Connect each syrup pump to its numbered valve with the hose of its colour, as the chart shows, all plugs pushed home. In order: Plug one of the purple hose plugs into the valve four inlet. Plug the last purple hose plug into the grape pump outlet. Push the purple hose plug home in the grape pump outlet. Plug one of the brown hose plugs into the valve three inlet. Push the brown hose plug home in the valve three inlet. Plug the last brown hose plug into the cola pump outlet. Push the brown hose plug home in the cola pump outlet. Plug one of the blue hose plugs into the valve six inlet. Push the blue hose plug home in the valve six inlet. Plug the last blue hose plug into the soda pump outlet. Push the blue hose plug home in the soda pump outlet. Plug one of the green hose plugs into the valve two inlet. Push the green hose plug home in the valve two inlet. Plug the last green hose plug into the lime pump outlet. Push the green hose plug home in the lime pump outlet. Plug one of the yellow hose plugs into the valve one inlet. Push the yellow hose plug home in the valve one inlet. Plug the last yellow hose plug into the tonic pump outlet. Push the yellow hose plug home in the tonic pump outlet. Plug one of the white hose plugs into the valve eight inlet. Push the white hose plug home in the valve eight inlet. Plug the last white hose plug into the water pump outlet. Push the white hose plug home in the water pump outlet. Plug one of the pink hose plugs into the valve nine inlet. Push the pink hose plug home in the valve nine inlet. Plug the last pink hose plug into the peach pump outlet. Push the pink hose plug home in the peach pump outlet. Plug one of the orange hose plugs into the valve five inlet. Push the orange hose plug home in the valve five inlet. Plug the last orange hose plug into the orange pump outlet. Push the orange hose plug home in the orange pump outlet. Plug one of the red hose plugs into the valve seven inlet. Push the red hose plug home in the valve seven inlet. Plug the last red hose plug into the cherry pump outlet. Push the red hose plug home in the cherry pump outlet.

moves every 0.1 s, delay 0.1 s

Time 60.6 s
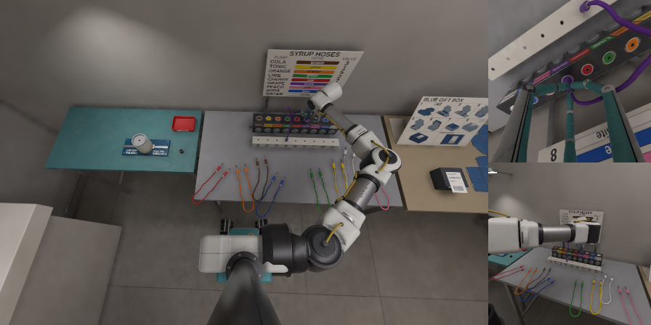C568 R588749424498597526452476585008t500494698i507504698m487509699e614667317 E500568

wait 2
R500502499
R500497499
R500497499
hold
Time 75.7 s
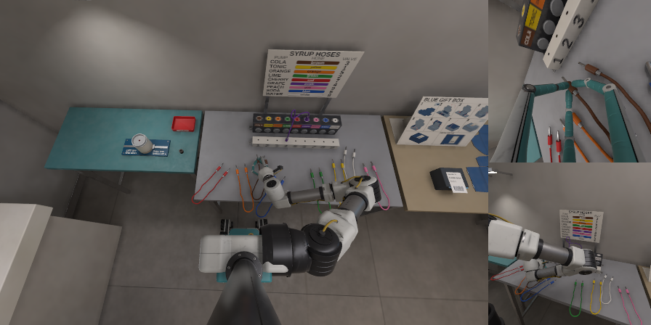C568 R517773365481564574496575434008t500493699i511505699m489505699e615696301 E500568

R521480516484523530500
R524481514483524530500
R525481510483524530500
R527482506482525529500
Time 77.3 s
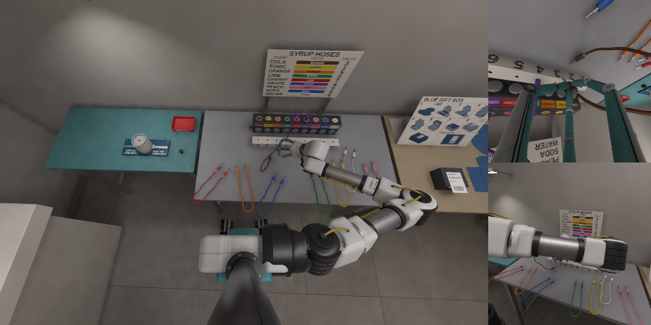C568 R547755376462582542410456506008t500493699i512504699m489505699e635671281 E500568

R500502536479526514500e486503531
R494505536483521511500
R492505534488514508500
R492505528493508504500
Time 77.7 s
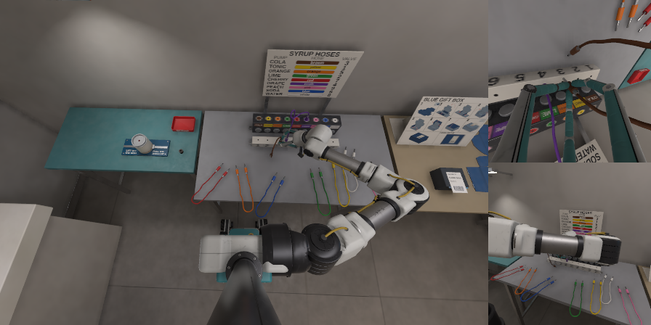C568 R548756387458584534427447543008t500493699i512504699m489505699e630672291 E500568

R494503520
R496501511t500511496i478492491
hold
hold
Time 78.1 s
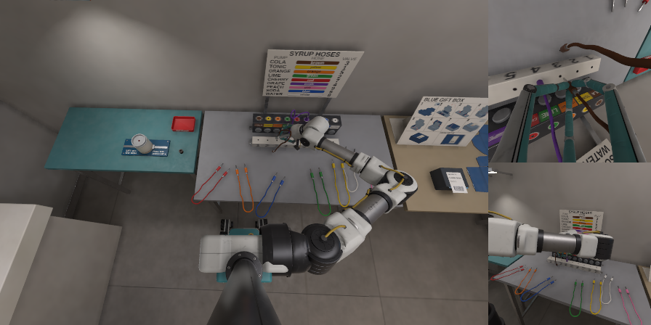C568 R546758395457585531432447551008t500493699i511505699m489505699e626674297 E500568

hold
hold
Rm520491492
hold
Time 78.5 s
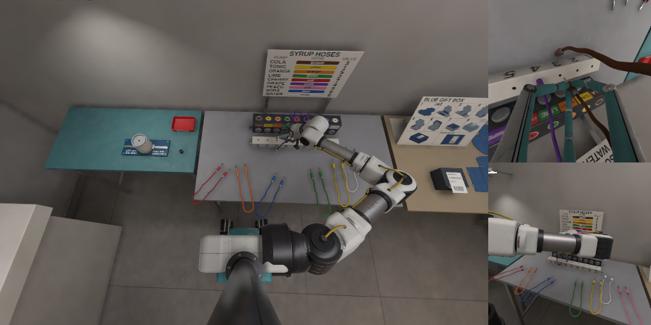C568 R546758396458585531432447551008t500493699i511505699m489504699e626674298 E500568

R499502500499500499500
R499506501497500498500
R499508503495500498500
R499509503494500498500
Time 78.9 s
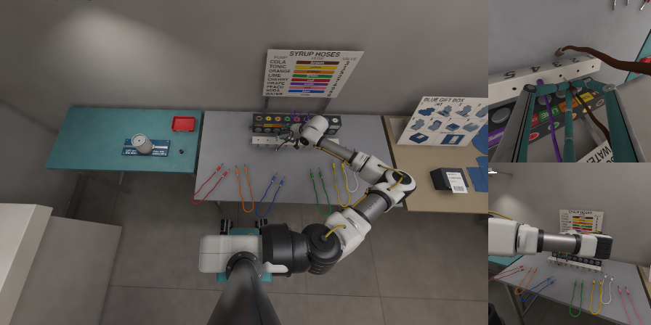C568 R546759396458586530432448552008t500493699i511505699m489504699e625674299 E500568

R499508502m521492492
R499507500
R500506499
R499505498500500499500
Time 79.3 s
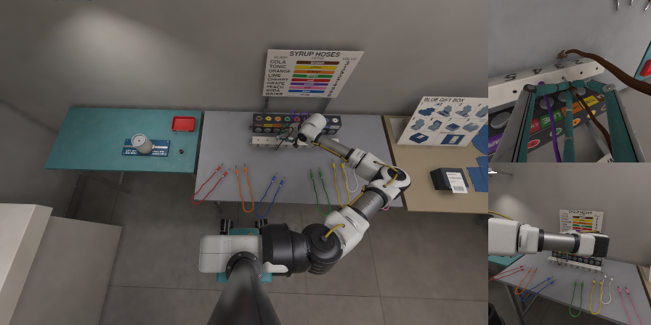C568 R547763396460588526431452554008t500493699i511505699m489505699e623675302 E500568

R499504499
hold
hold
hold
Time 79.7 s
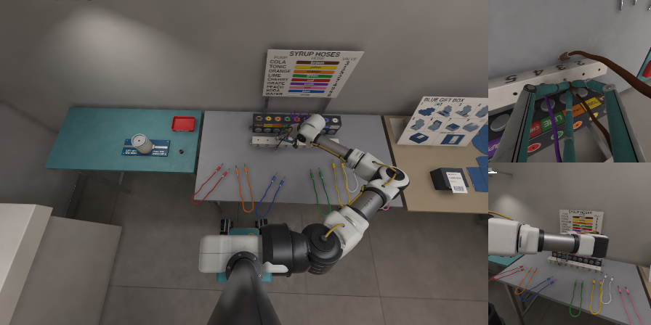C568 R547765396460588526431453554008t500493699i511505699m489505699e622676302 E500568

hold
Rt500514494i480490492m519490492
Rt500517493i477488490m523488490
R499502498t500518492i475487488m525487489
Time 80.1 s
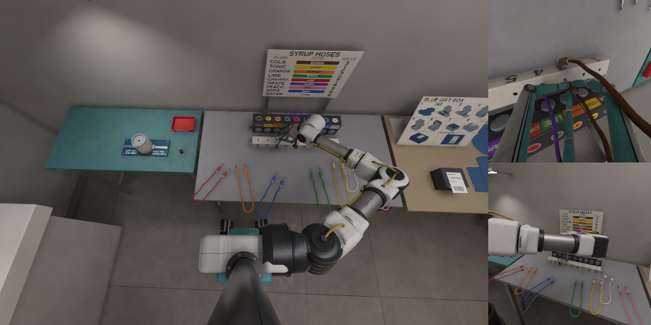C568 R547765397460588526431453554008t500493699i511505699m489505699e622676302 E500568

R499506498
R500509498
R500508498
R500507498
